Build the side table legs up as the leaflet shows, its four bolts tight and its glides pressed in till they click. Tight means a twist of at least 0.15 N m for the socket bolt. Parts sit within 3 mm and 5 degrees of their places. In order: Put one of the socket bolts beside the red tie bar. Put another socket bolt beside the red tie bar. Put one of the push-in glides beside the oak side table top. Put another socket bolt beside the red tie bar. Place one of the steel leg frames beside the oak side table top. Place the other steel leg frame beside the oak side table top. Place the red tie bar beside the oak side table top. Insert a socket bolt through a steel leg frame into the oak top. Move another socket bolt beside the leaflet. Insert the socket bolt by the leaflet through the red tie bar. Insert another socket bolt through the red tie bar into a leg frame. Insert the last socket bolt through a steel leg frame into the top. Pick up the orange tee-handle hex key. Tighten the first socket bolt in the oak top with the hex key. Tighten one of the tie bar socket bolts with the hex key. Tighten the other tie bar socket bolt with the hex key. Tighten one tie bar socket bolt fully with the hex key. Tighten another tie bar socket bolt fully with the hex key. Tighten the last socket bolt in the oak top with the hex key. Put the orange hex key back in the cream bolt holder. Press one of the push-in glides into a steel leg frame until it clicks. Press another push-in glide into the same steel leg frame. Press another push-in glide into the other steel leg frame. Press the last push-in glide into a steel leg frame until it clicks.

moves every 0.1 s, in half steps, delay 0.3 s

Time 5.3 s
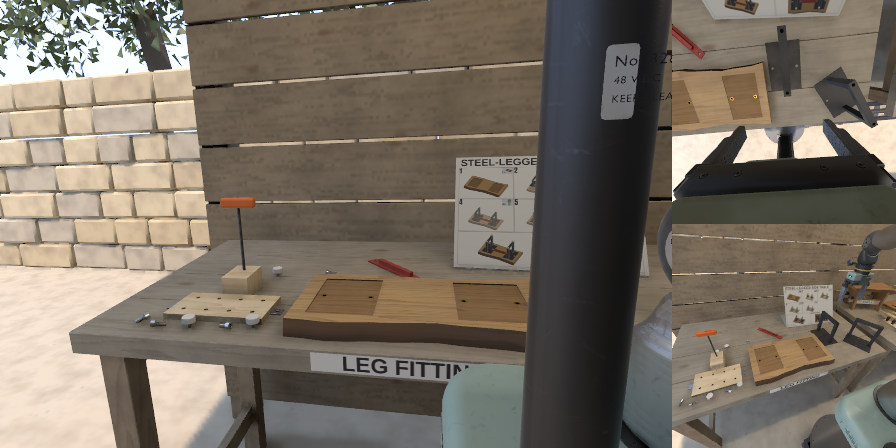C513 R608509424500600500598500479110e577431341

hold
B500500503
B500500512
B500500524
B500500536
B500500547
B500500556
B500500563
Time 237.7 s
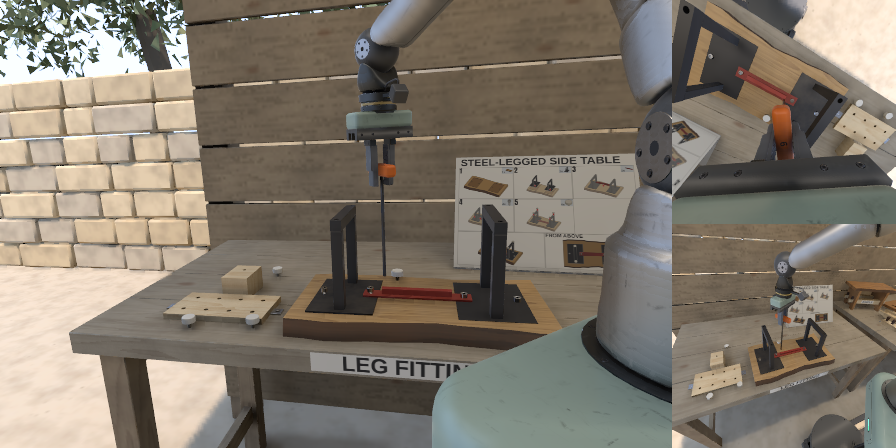C513 R516529443501600500411500454020e569432381

R498510499
hold
hold
hold
R501500498
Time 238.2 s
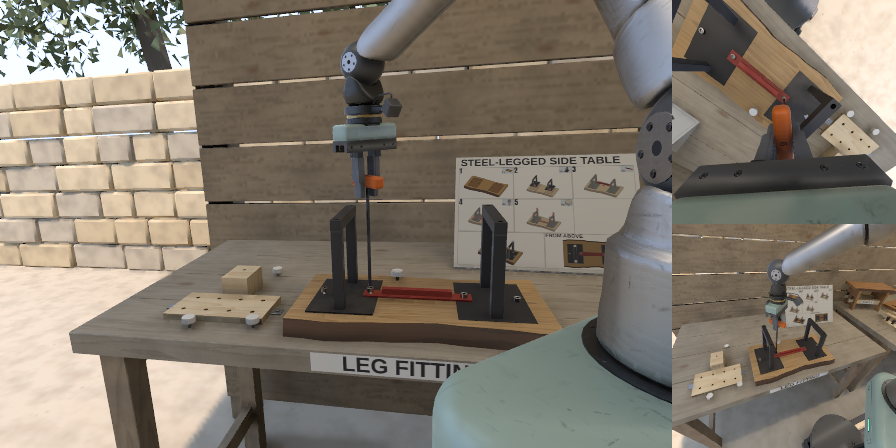C513 R513533444500600500416500446020e568434384

R501502498
R501506498
R500508500
hold
R500504500
hold
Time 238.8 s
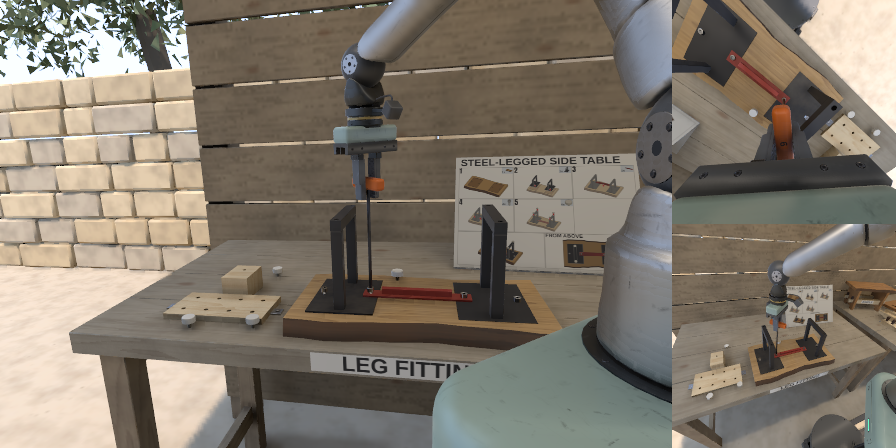C513 R513533443500600500416500446020e568434384

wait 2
R500502500498504499500
R500502500500532500500
R500502500500562500500
R500502500500574500500
R500500500500576500500
R503500499500576500500
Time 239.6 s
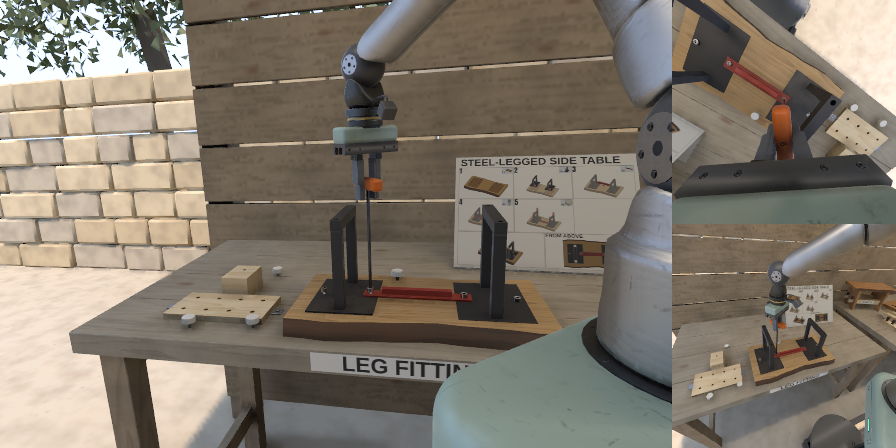C513 R513534443500600500405500468020e566433383

R502500501500576500500
R500500500498576499500
R500500500499572497500
R501502498501544498500
R503504499
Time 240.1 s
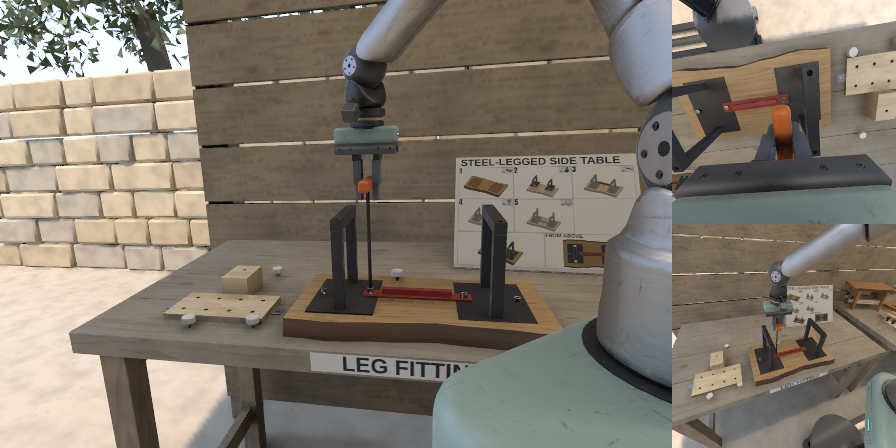C513 R513534443500600500409500540020e561431380

R502504501
hold
R500500500
hold
R500500500500508500500
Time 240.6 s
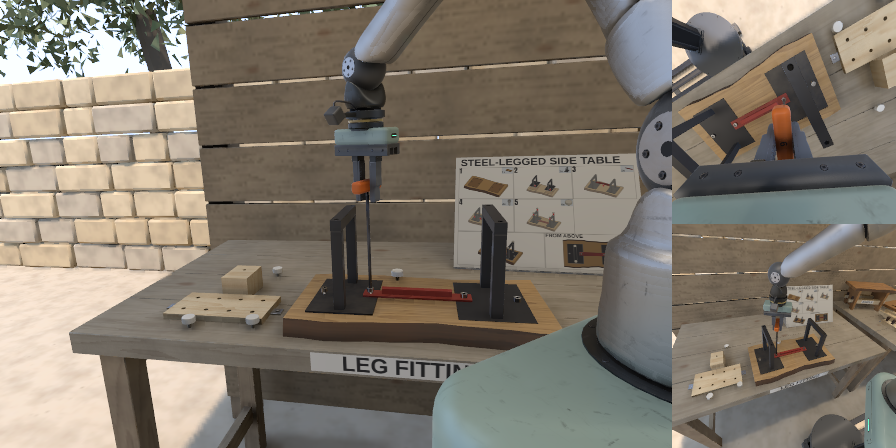C513 R513534443500600500418500557020e559431380

R502500501500544500500
R502500501500580500500
R500500500501596498500
R500500500501600498500
R500500500501600498500
R502500501501600498500
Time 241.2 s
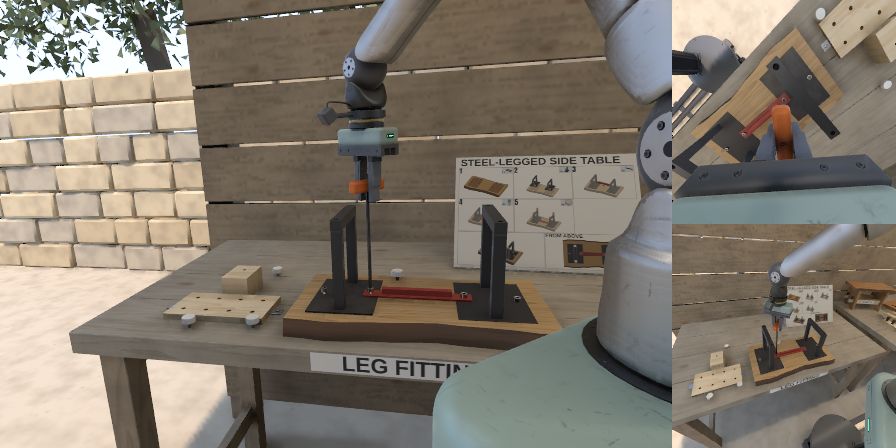C513 R514534443500600500449500586020e556430378

R502500501501600498500
R502500501501598498500
R500500500501598498500
R500500500503600499500
R500500500503600499500
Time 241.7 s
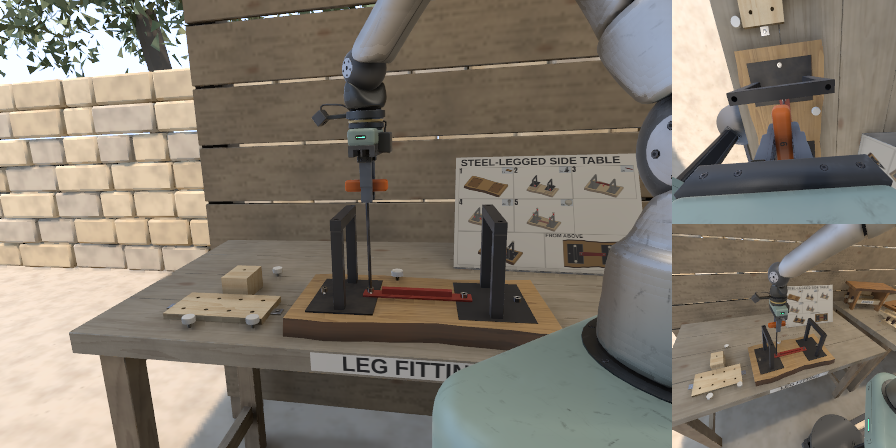C513 R513534443500600500542500591020e549429375

R500500500501600498500
R500500500501600498500
R500500500503600499500
R500500500503600499500
R499500502501600498500
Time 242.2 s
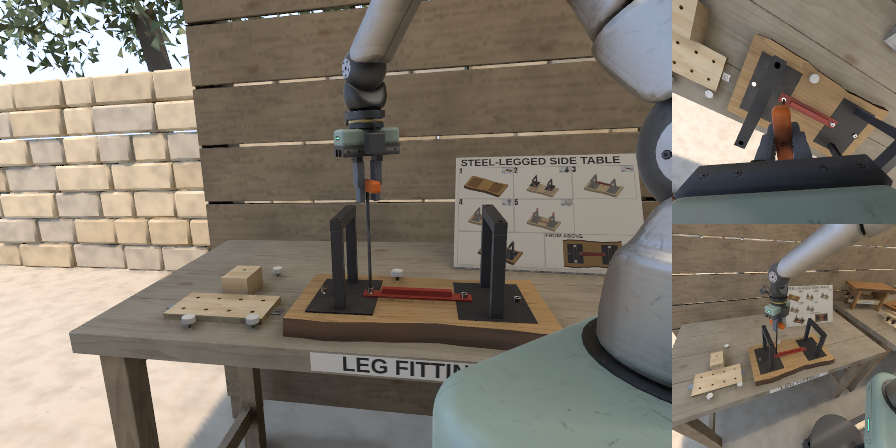C513 R513534443500600499598500517020e543429372

R501500503501600498500
R502500501503600499500
R502502501504600497500
R500502500502600496500
R500502500501600498500
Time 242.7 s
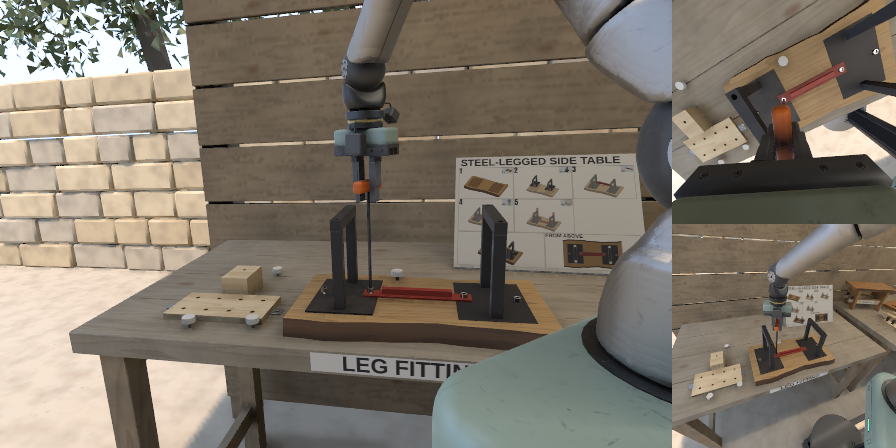C513 R513535443500600499570500429020e536430369

R502502501503600499500
R500502500501600498500
R499502502501600498500
R500502500501600498500
R502502501503600499500
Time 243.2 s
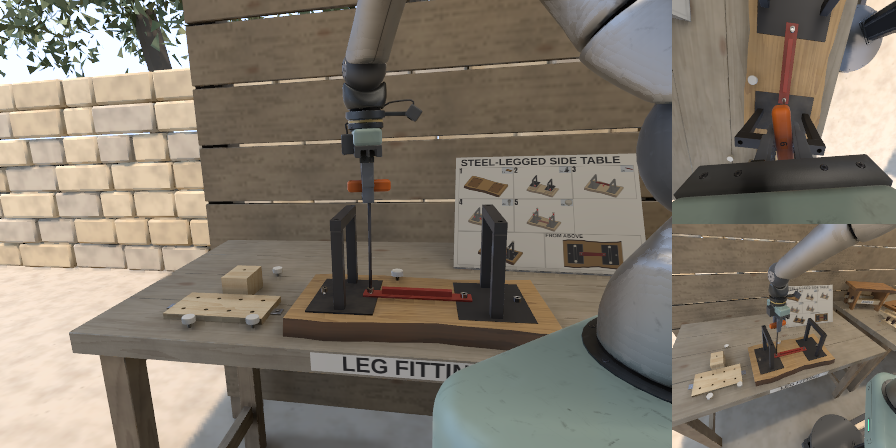C513 R513535443500600500481500402020e529432366

R502502501503600499500
R501502503501592498500
R499502502501556498500
hold
R502502501503502499500
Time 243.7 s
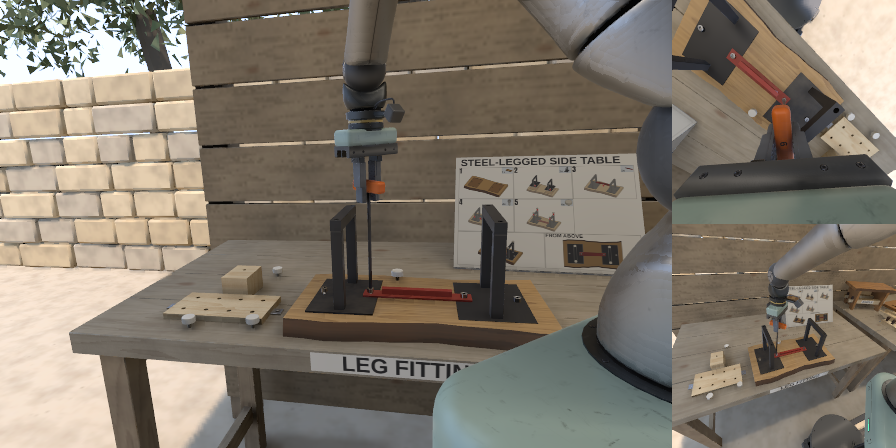C513 R513535443500600500408500460020e521435363

R502502501
hold
R500500500
R500494500
R499488502501492498500
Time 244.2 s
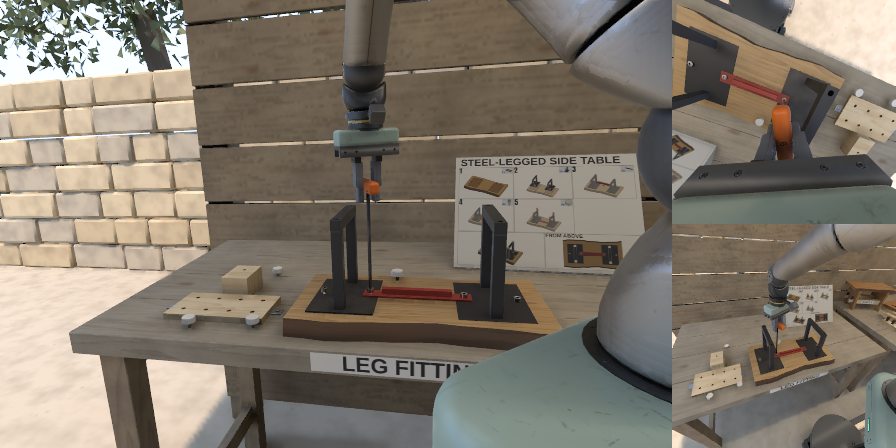C513 R513535443500600500403500476020e520436363

R499488502500454500500
R500494500500414500500
R501498498500398500500
R498498499497396501500
R500498500497396501500
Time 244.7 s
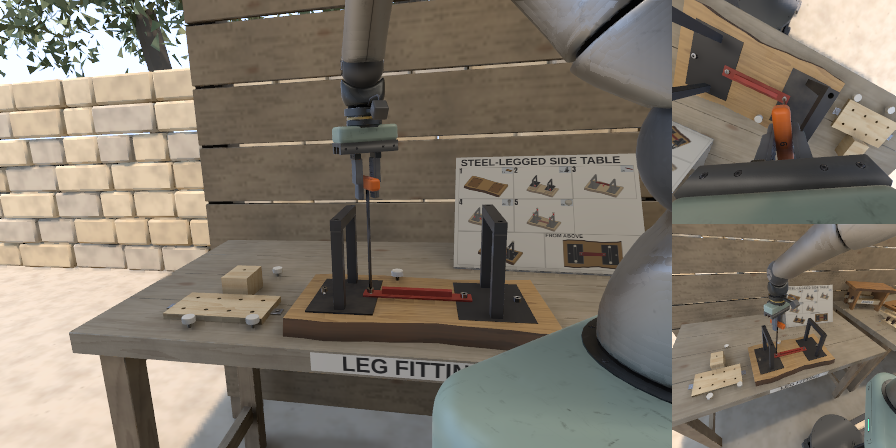C513 R513533443501600500412501452020e523433363

R500498500499396502500
R501500498500394500500
R501500498500394500500
R501498498500396500500
R501498498500396500500
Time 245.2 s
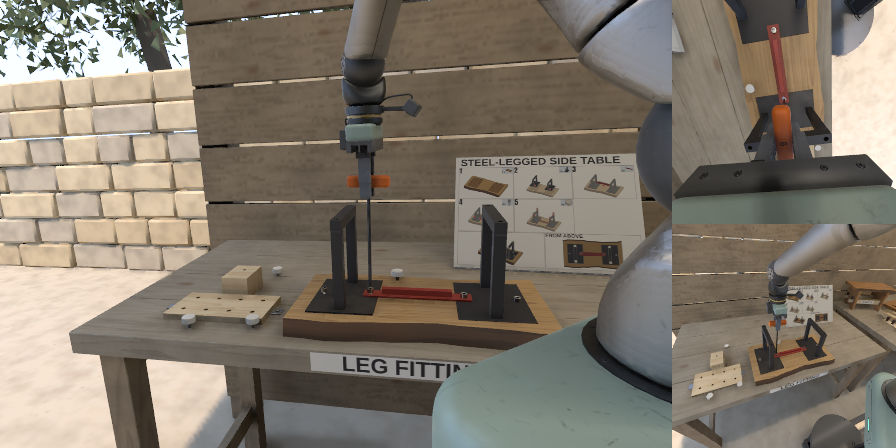C513 R513533443500600500494500400020e532431366

R500498500498394499500
R500498500498394499500
R502498501500396500500
R502500501500396500500
R500500500500394500500
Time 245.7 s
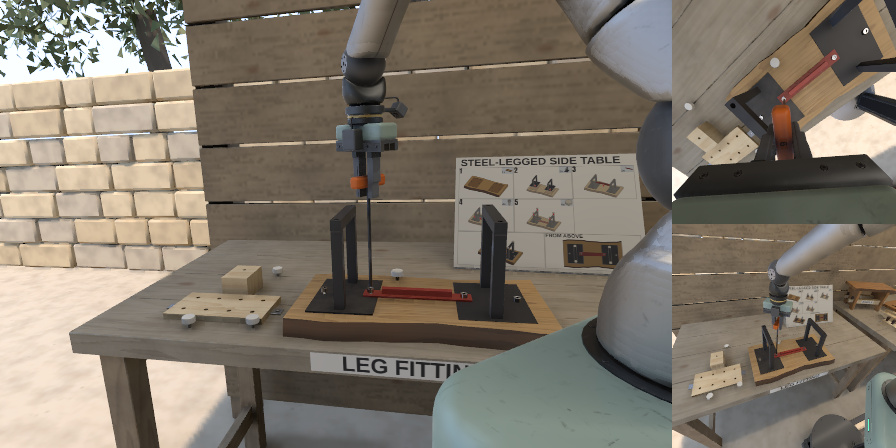C513 R513532443501600500582499443020e539429369

R500500500498394499500
R501498498498394499500
R502498501499396502500
R502498501499396502500
R500500500500394500500
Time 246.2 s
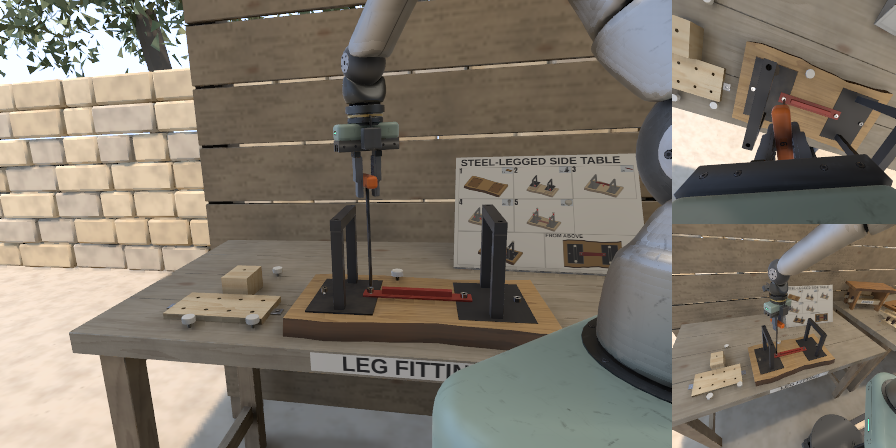C513 R513532443501600500592499540020e546428372

R499500502500394500500
R500500500500396500500
R502500501500396500500
R500498500500394500500
R499498502500394500500
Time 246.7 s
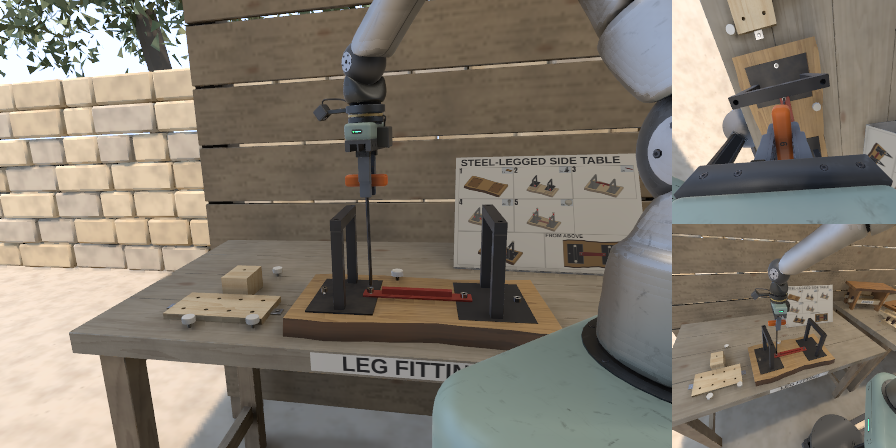C513 R513532443500600500514500599020e552429375

R499500502500402500500
R500502500500440500500
R500506500
R500504500500498500500
R500502500
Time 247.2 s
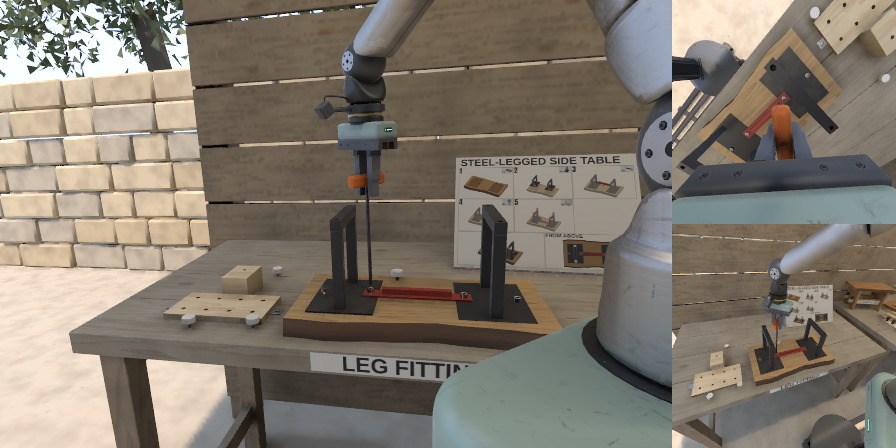C513 R513532444500600500428500569020e558430378

hold
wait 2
R498500499
R499502497
R499506497
R500508500
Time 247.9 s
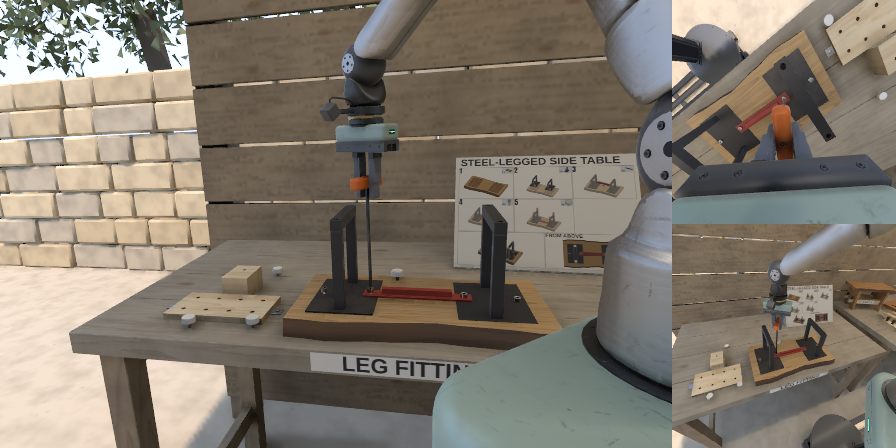C513 R513533443500600500426500567020e558430378

R499508502
R500504500500506500500
R500500500500544500500
R502500501500586500500
R500500500501604498500
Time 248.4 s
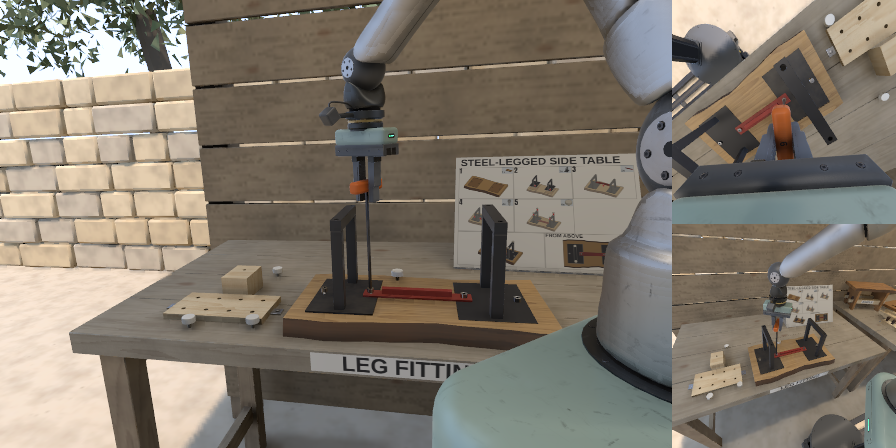C513 R513535443500600500427500568020e557431379

R500500500501606498500
R500500500501604498500
R500500500501604498500
R501500498501606498500
R503500499501606498500
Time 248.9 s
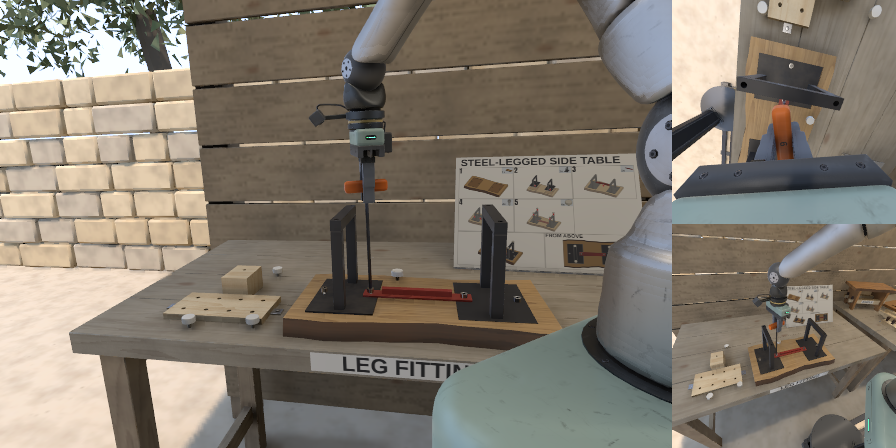C513 R513535443500600500511500599020e551430376

R503500499501606498500
R500500500501606498500
R500500500501606498500
R500500500501606498500
R500500500501606498500
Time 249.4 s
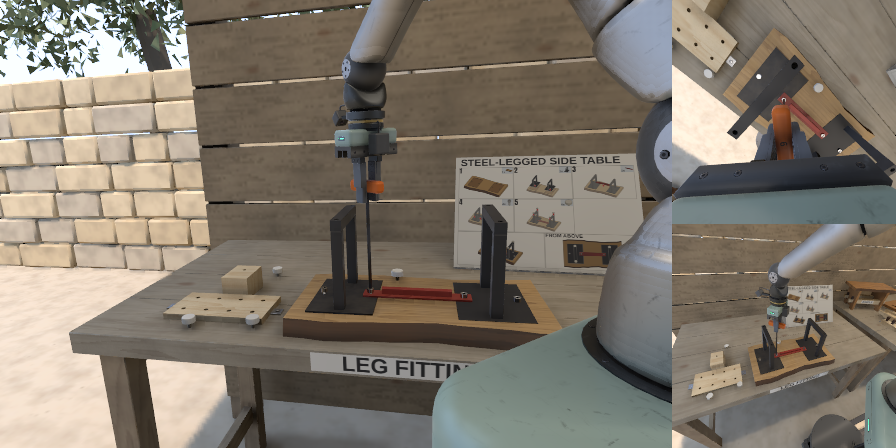C513 R513535443500600500591500542020e544429372

R500500500501604498500
R500500500501606498500
R500500500501606498500
R500500500501606498500
R502500501501604498500
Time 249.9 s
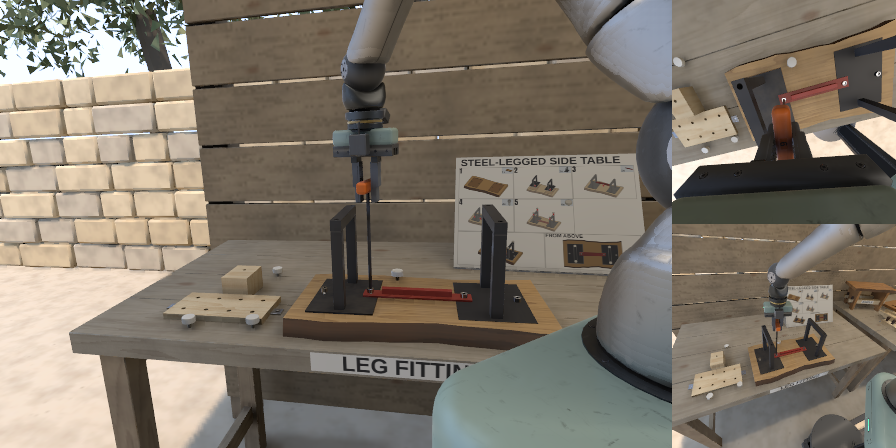C513 R513535443501600500583500444020e537430369

R503502499501604498500
R503502499501606498500
R500502500501606498500
R500502500501606498500
R500502500501606498500
